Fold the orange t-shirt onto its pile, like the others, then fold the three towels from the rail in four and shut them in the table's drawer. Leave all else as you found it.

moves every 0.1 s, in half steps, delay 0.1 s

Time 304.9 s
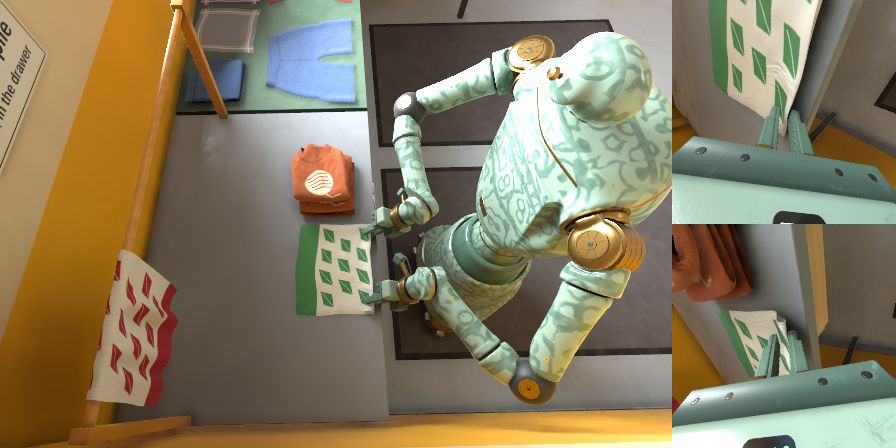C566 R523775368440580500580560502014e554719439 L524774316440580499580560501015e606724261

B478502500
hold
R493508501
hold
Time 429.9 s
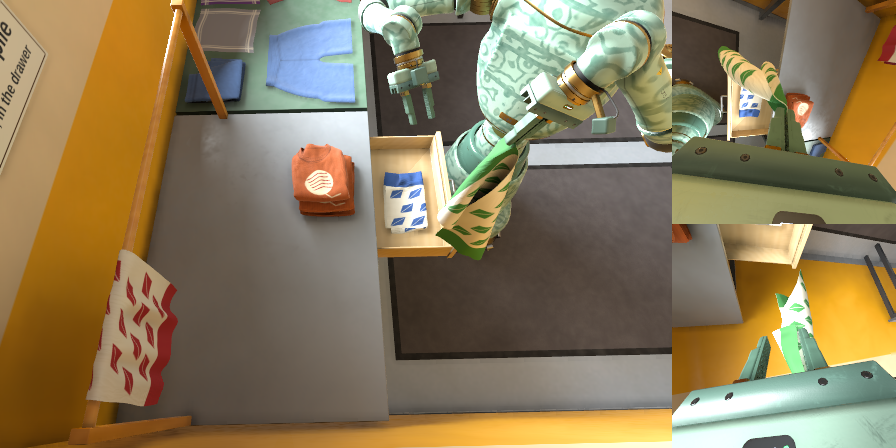C566 R551698411528567431592501538040e524697511 L580655364458590489409458502002e657653371

R522512490495514498500
R523512488492516499497
R523512486492518499500
R526514485492520499500
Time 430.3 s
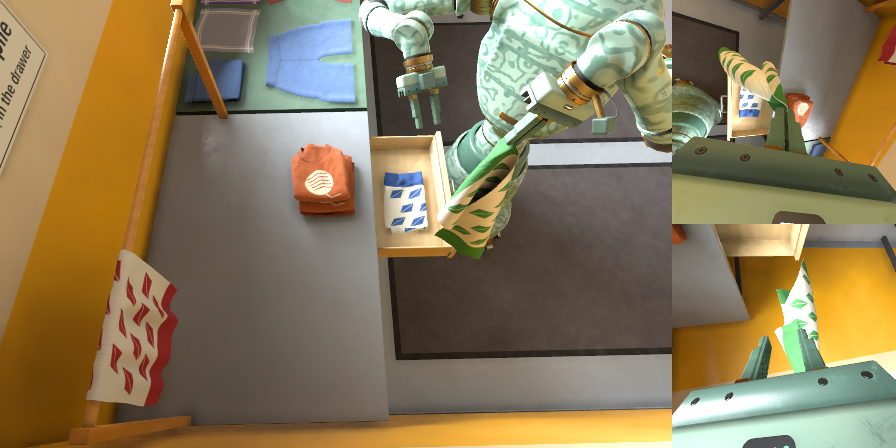C566 R556700409520563425596501527037e524700510 L580655364458590489409458502002e657653371

R527516483492522499500
R530514482490522498500
R530514481489522500500
R531516479489524500500e514526458
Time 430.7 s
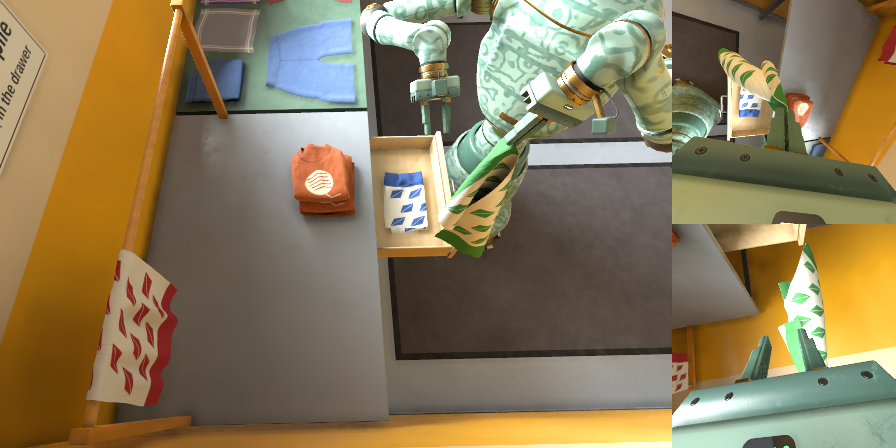C566 R562703404508558419599502511037e526704506 L580655364458590489409458502002e657653371

R532516477489526500500
R532514477490528498497
R532514477488528497500
R532514477487528499500
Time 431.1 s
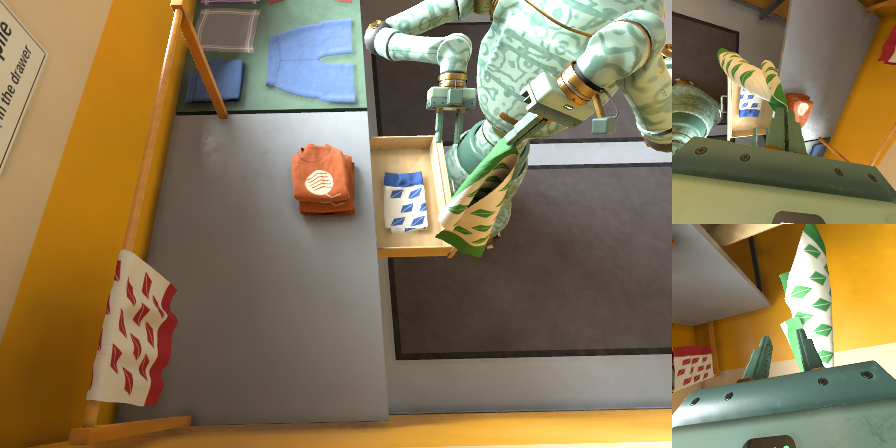C566 R569706399492551414600500490034e530711495 L580655364458590489409458502002e657653371

R532512477488528501500
R530510476489528504500
R528510475491528505500
R527510477491528505497
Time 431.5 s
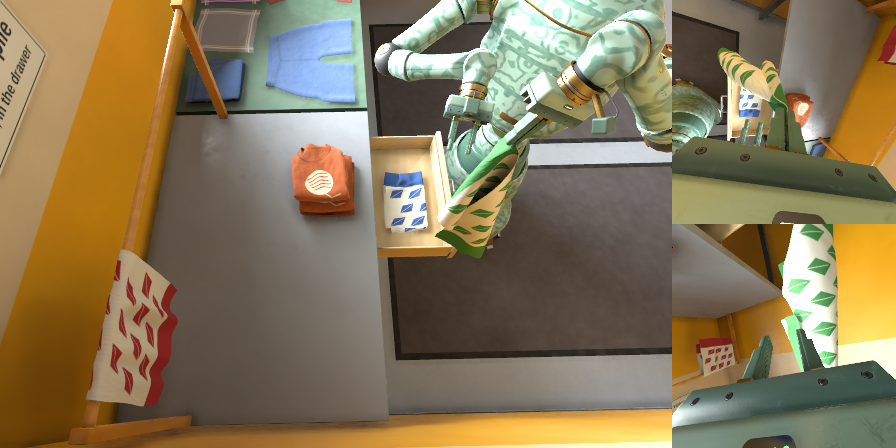C566 R575708394473543414595501470034e539717480 L580655364458590489409458502002e657653371

R527510477491528505497
R527510479491526505500
R525508478491526505500
R522508479492524503500
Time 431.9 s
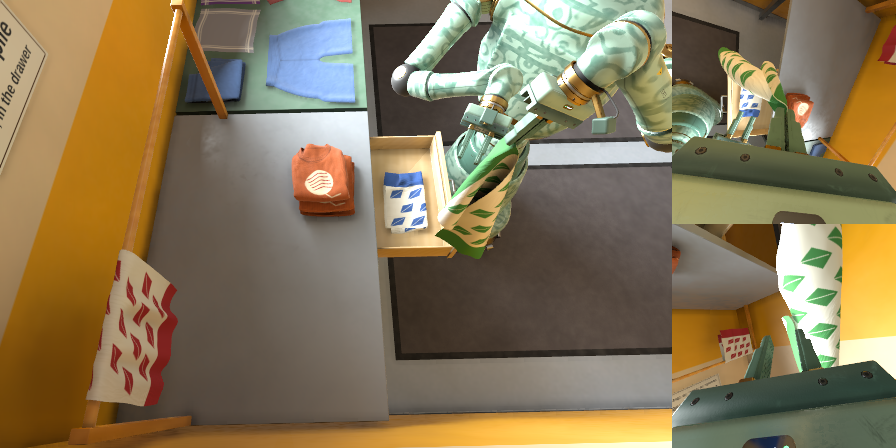C566 R581709388452536420586501449031e553724468 L580655364458590489409458502002e657653371

R520508480494522504500
R519506482494520504500
R518506484494518504500
R515504485494518504500
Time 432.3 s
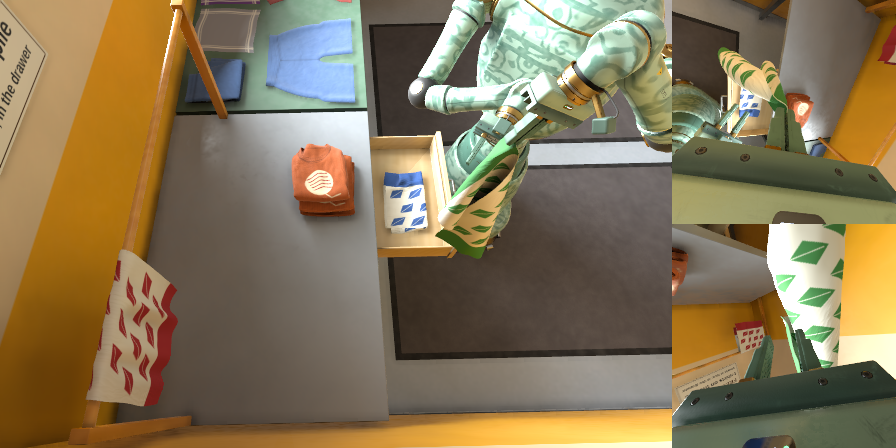C566 R585710384441532426579501438031e565728461 L580655364458590489409458502002e657653371

R513504486495516502500
R511504490495512502500e528496482
R507502494
hold
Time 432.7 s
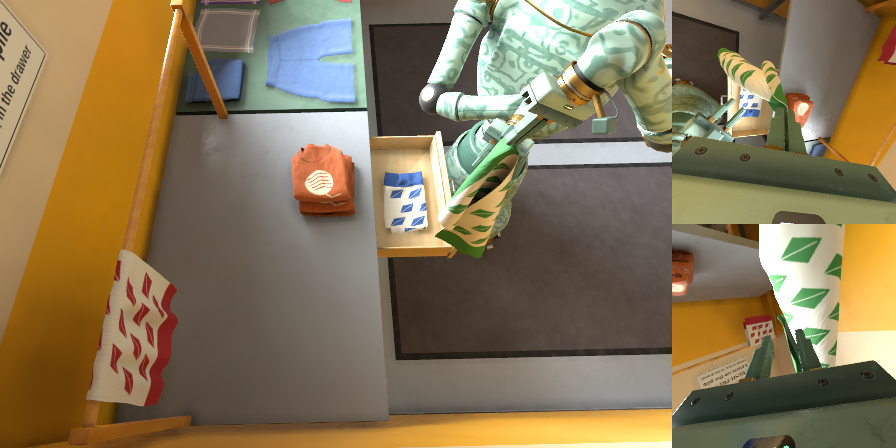C566 R587710382434528430573500431031e570728458 L580655364458590489409458502002e657653371

R502502501500500500500
hold
hold
hold
hold
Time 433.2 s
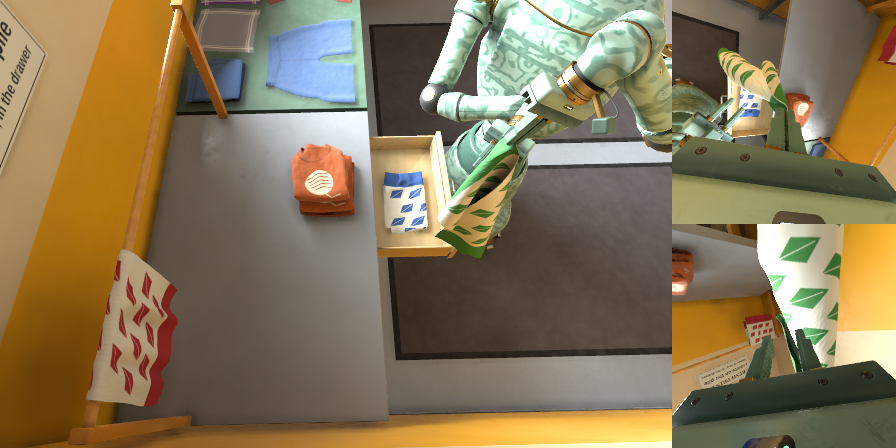C566 R587710382434528430573500431031e571728457 L580655364458590489409458502002e657653371

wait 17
R486504498500500500496
R471508492
R463510486
R464510482
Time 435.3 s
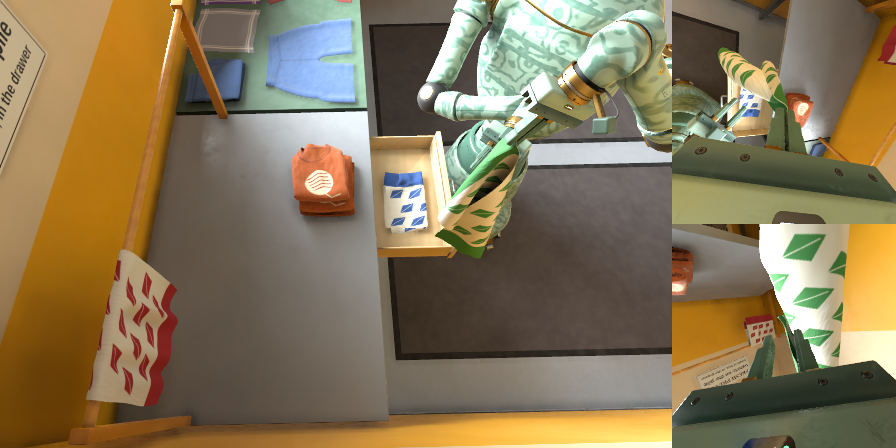C566 R583711381434528430573500431027e566726459 L580655364458590489409458502002e657653371

R469510480e470476498
R476508476e476474494
R483510475e486476492
R487510475
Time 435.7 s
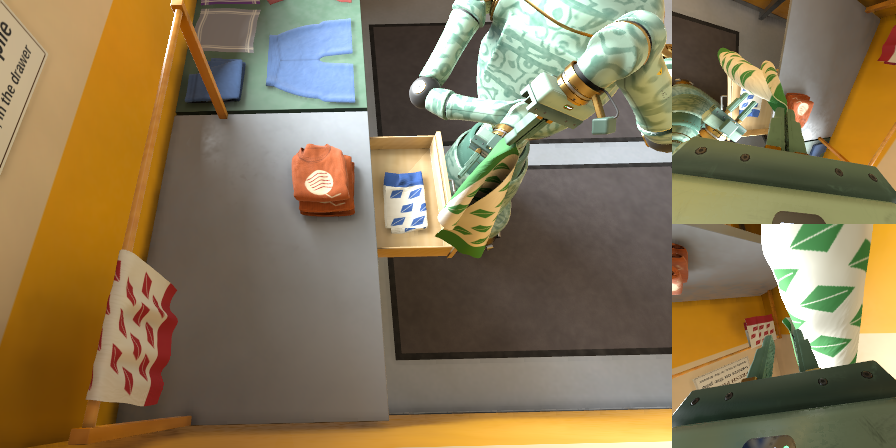C566 R576713376434528430572500431027e561722458 L580655364458590489409458502002e657653371

R485508478
R484508482
R485508485
R484508486
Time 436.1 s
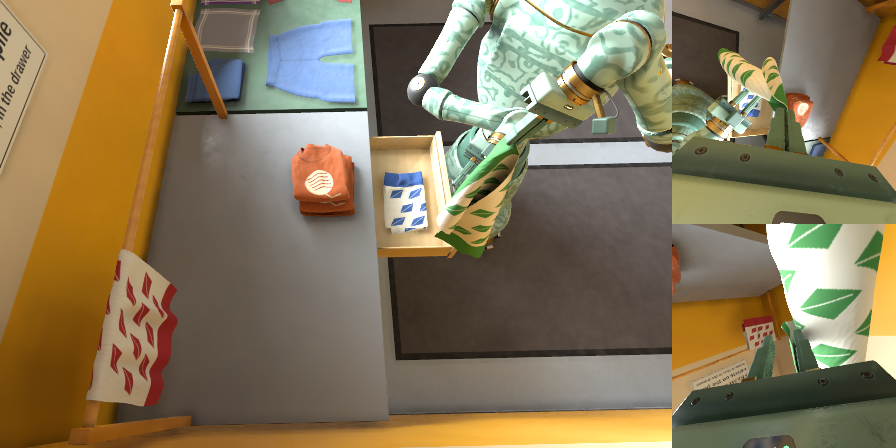C566 R573715371434528430573500431027e559719457 L580655364458590489409458502002e657653371

R488508488
R489506491
hold
R498502499
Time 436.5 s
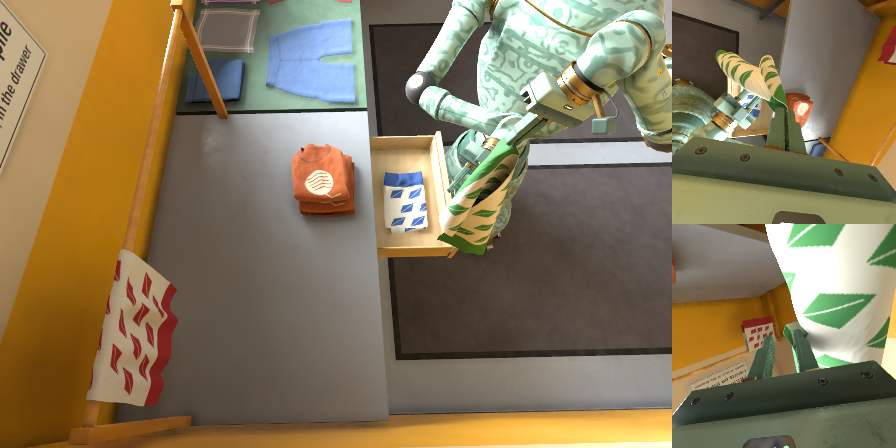C566 R570716368434528430573500431027e558718457 L580655364458590489409458502002e657653371

hold
hold
hold
hold
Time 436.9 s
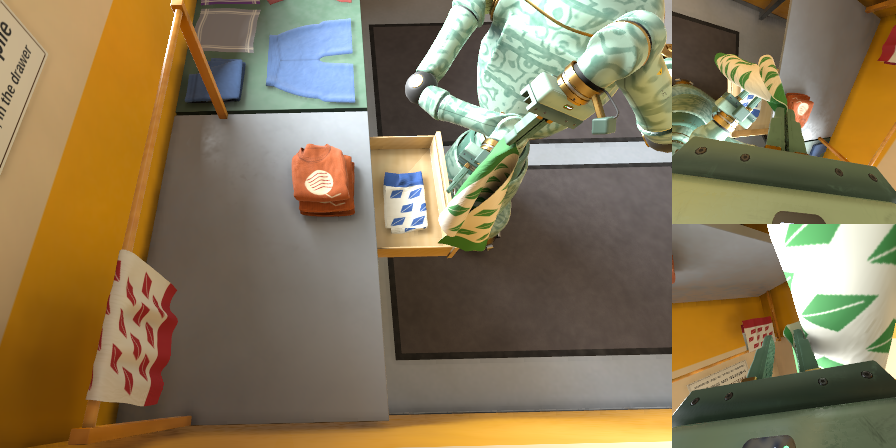C566 R570716368434528430573500431027e558718457 L580655364458590489409458502002e657653371

hold
hold
hold
hold
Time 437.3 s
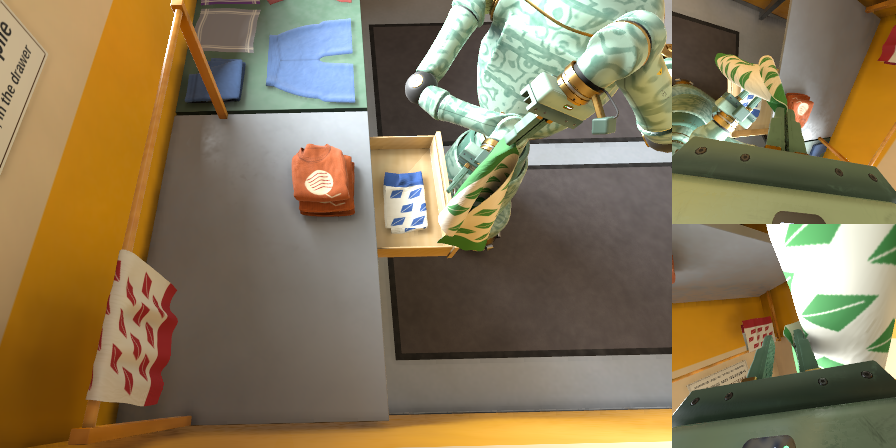C566 R570716368434528430573500431027e558718457 L580655364458590489409458502002e657653371

hold
hold
hold
hold
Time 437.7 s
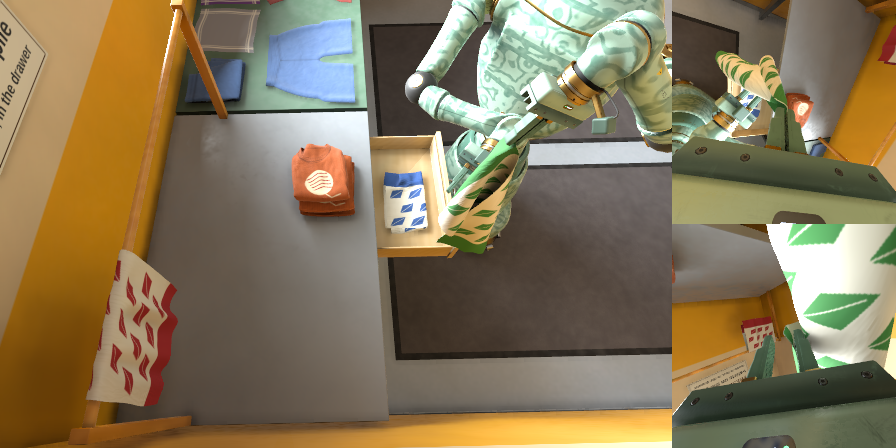C566 R570716368434528430573500431027e558718457 L580655364458590489409458502002e657653371

hold
hold
hold
hold
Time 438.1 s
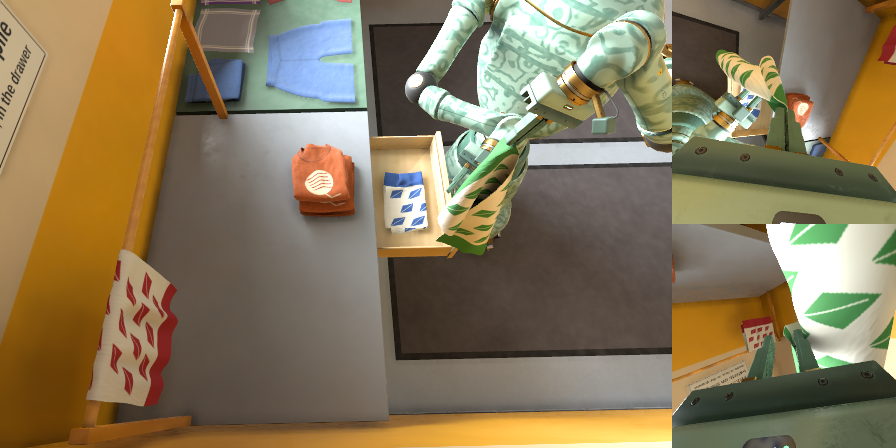C566 R570716368434528430573500431027e558718457 L580655364458590489409458502002e657653371

hold
hold
hold
hold
hold
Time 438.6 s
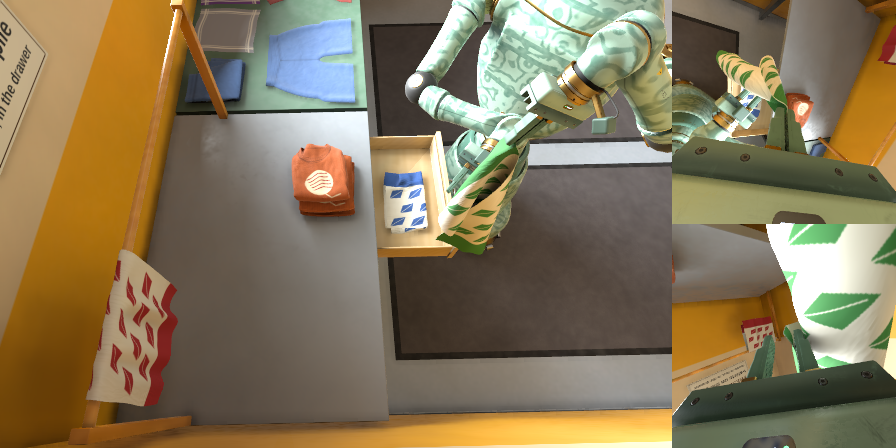C566 R570716368434528430573500431027e558718457 L580655364458590489409458502002e657653371

hold
hold
hold
hold
R503502499500500500486
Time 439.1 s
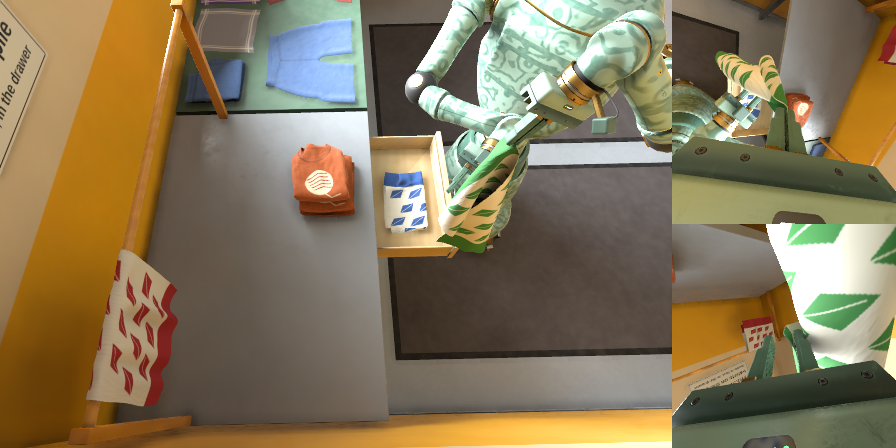C566 R570716368434528430573500431027e558718457 L580655364458590489409458502002e657653371

R505502498500500500473
R506500496e503492493
Re501492492
R503502499
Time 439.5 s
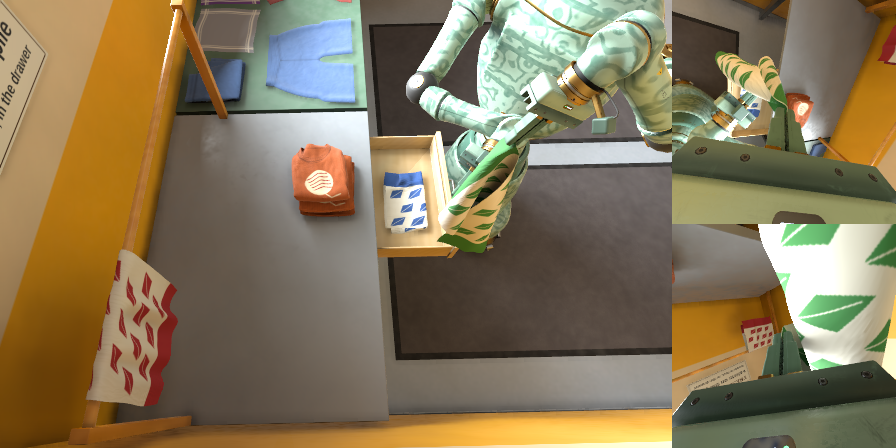C566 R571716368434528430573500431002e558717457 L580655364458590489409458502002e657653371

hold
hold
hold
hold
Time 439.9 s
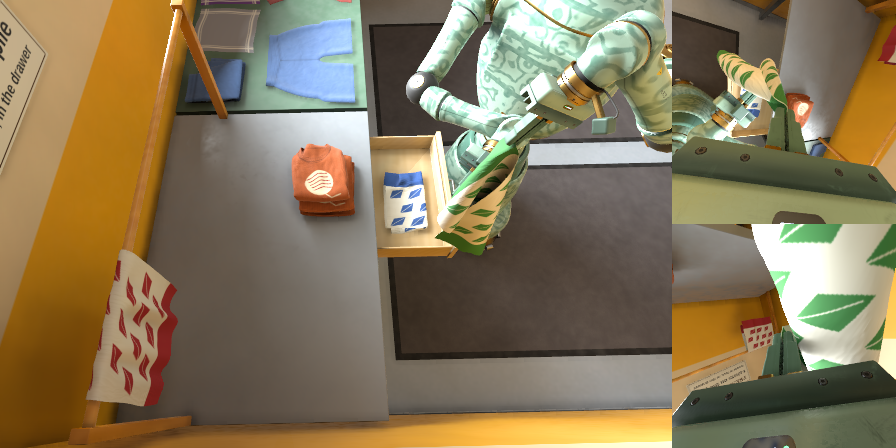C566 R571716367434528430573500431002e558717456 L580655364458590489409458502002e657653371

hold
hold
hold
hold
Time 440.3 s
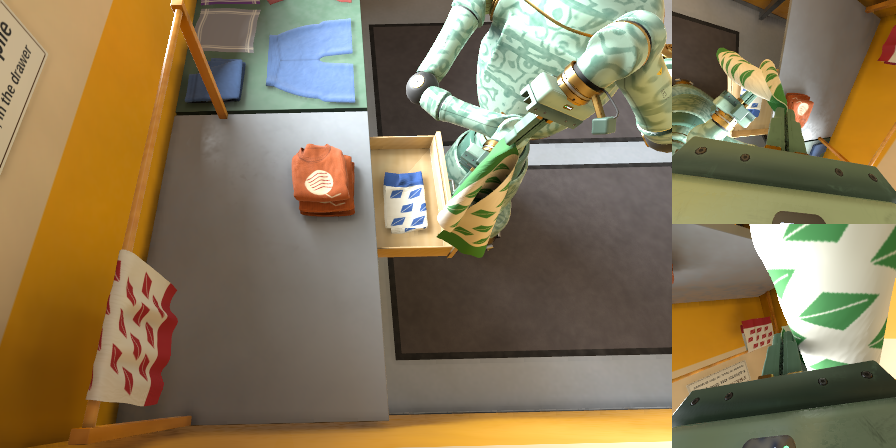C566 R571716367434528430573500431002e558717456 L580655364458590489409458502002e657653371

hold
hold
hold
hold
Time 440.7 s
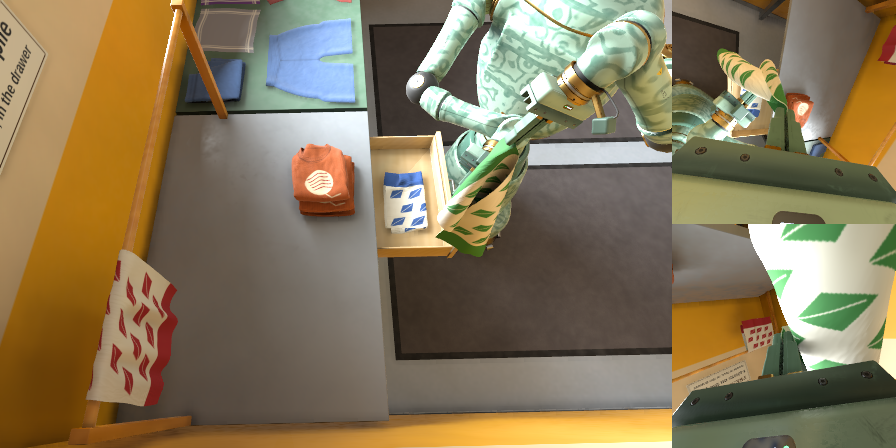C566 R571716367434528430573500431002e558717456 L580655364458590489409458502002e657653371

hold
hold
hold
hold
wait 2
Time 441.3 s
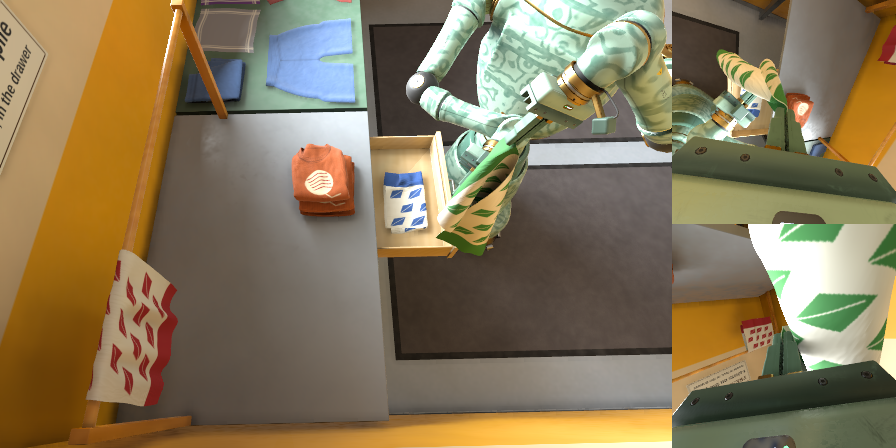C566 R571716367434528430573500431002e558717456 L580655364458590489409458502002e657653371

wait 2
R502498505504498502500 L506500501500504500500
R505492509507494503500 L513498499498506499500
R504490511511492505500 L519498497497506497500
R503488512513492506500 L519498497497506497500
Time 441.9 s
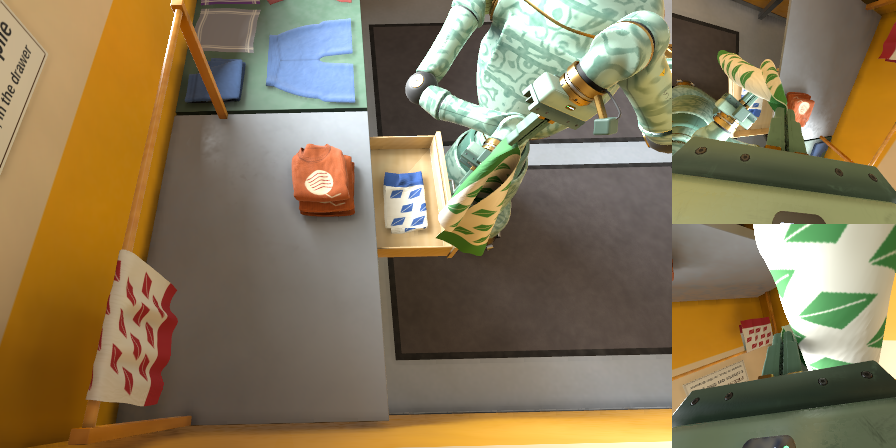C566 R572715368436530429575504434002e557716457 L581654364458590490409459505002e659653370

R503488512514492504500 L519498497499508497500
R504486515515490505500 L521496496497508497500
R504486515515488506500e484482502 L523496497497510497500
R504484517516488507500 L525496498497510497500
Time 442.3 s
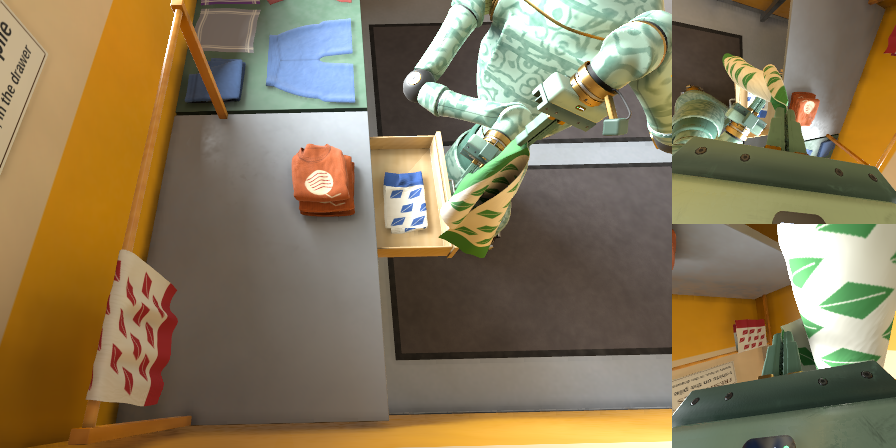C566 R572711372440536428579515441002e555714458 L586653363460591491409461512002e662652369

R503480519518488508500 L526498496497510497500e521486496
R505478519518488508500 L528498497498510495500e527480499
R504476521519486506500 L530498496496512494500
R503474523519486506500 L530496496495512496500
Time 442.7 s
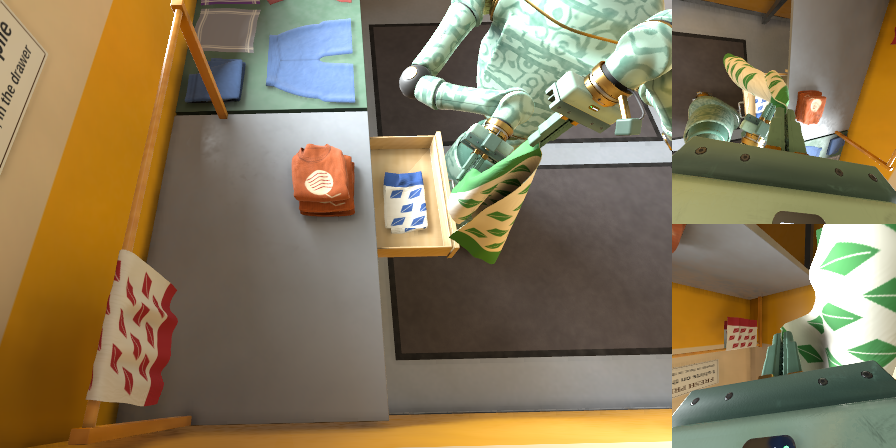C566 R573706376445543428584527452002e552711458 L592652362463592492409465521002e667650367

R502472525520486509500 L528498495497512497500e527480499
R502470525522486510500 L530500496498512495500e529482499
R502466525522484510500 L533498495496514494500
R501466527523484508500e492470492 L533500495496514494500
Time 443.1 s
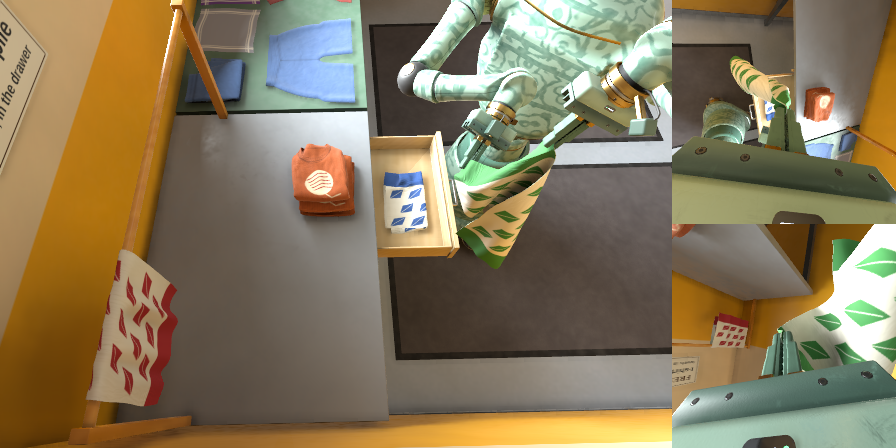C566 R574700381450550429586537465002e551708458 L598652360465593493410468529002e673648366

R501464527523484508500e484452493 L533502495495514496500e530486500
R504462526522484510500e474428495 L535502496495514496500
R506460527522484510500e470408500 L535502496496514494500
R506460527525484509500e470396504 L533502495496514494500e530484502
